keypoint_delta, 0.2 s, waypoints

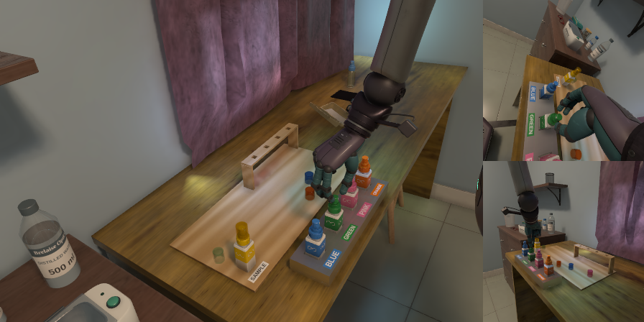R 157 502 630, 1 100 0, -92 1 -39, 22, tips 14 27 124, 24 64 126, 6 64 125, -10 40 60, -22 40 55. Base. Camera 635, -5 54 84, 100 9 0

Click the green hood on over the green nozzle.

R500488500505501501497501497t501501500i500503500m500501500r500500506l501500504 B500500500
